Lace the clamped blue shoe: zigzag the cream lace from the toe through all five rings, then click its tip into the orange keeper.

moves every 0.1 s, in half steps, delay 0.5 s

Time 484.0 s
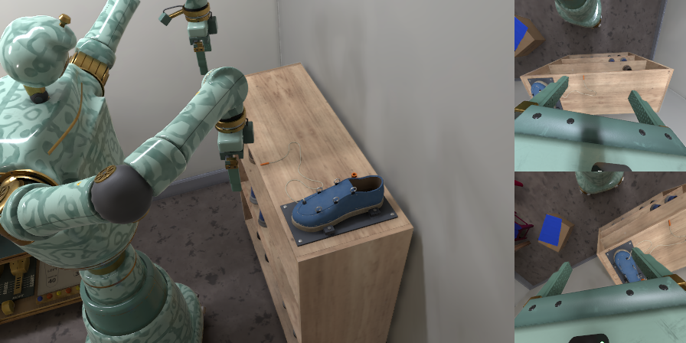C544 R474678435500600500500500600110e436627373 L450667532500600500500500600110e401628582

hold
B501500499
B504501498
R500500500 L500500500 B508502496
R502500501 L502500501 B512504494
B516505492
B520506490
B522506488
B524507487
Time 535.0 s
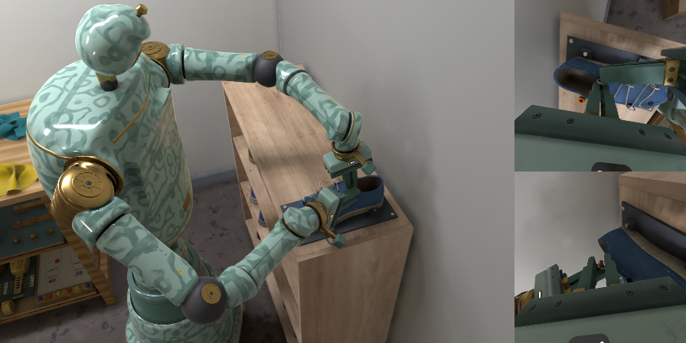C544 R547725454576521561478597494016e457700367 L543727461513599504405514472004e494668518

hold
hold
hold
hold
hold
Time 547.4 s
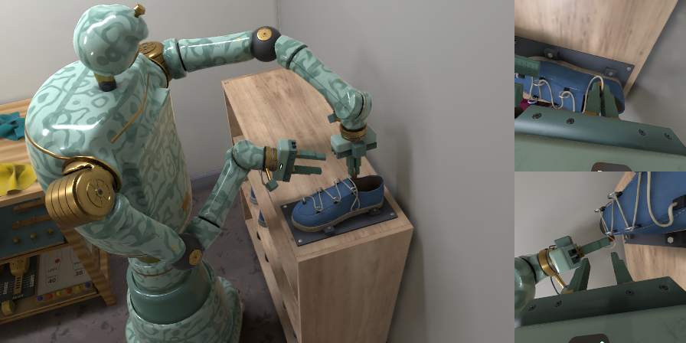C544 R527720476597524503477597493039e436729417 L547731476504599489596499528005e494655529

L498496501
hold
hold
hold
L498500501
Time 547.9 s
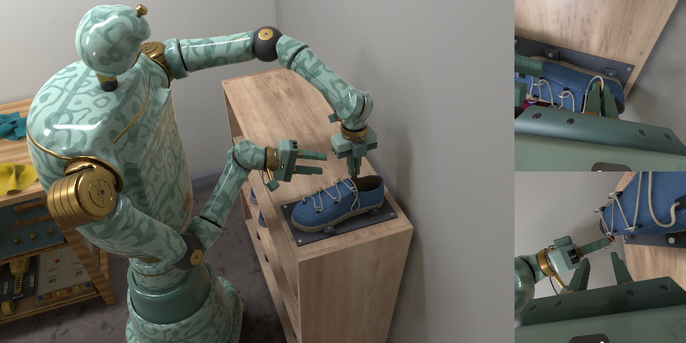C544 R527720476597524503476597493039e436729418 L547731476503599490596500528004e494655529

L498504501
hold
L498506501501502502513
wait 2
L498500499500500500500
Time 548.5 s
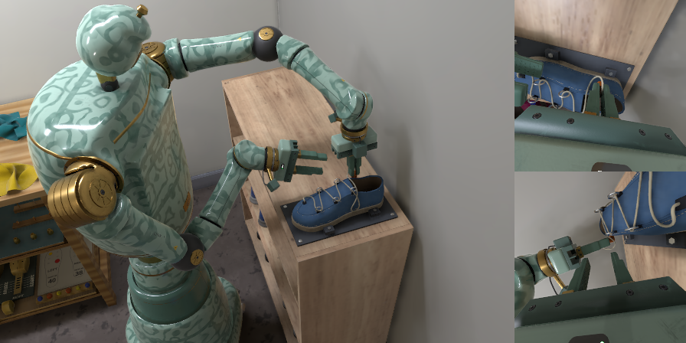C544 R528720476597524503476597493039e436729418 L547731476504599490596499528004e494655529

R499498498 L498496499
R493494488 L498488499
R486488475 L498476499
R480478461 L498460501
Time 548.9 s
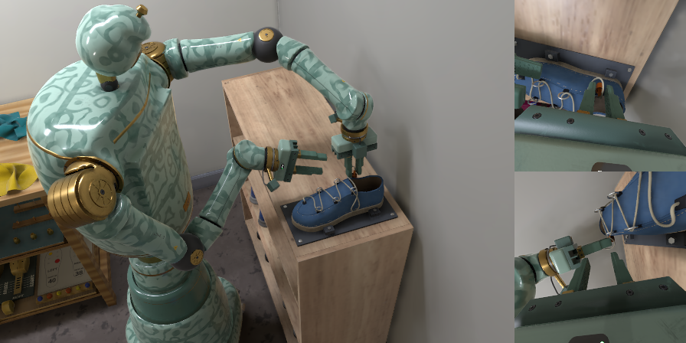C544 R528720476597524503476597493039e436729418 L547732476503599490596500527017e494656529

R475472447 L494450507500500500505
R473470442 L484448527
R473470442 L472452546500500500511e486456558
R474470445e484508462 L463458566e476454576
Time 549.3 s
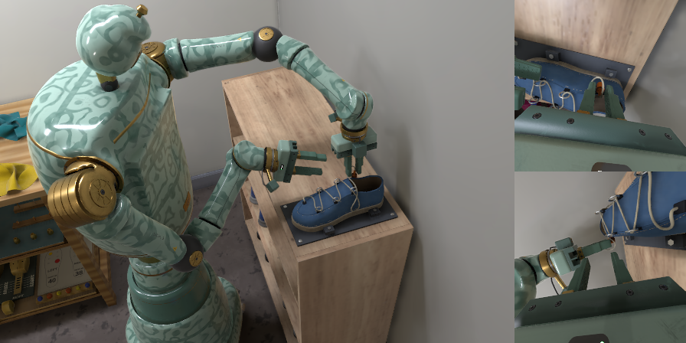C544 R526719474597524503476597493039e435730416 L547729476503599490596500527017e494655529

R474470445 L456460575500500500507
R478474454 L453458578
R484484467 L454462574499500502503
R492490483 L462468562
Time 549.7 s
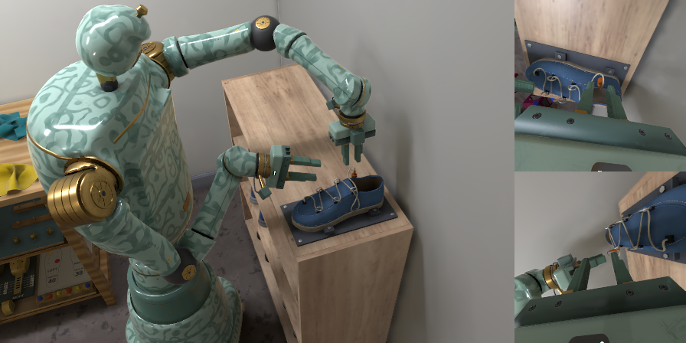C544 R521713463597524503476597493039e431733408 L544719481503599490596500527030e492647537

L472478546
L485490525
hold
hold
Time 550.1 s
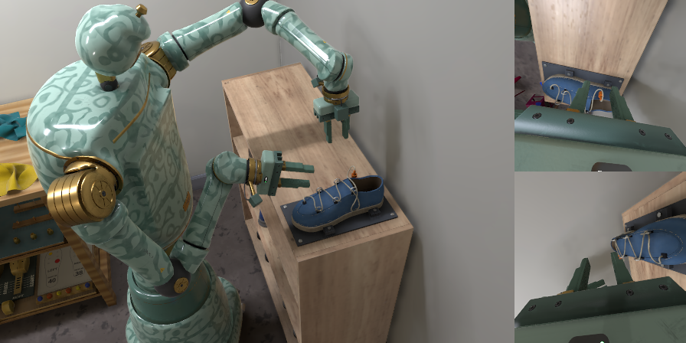C544 R517708454597524503476597493039e428734403 L536712495504599490596499527040e487641550

hold
hold
hold
hold
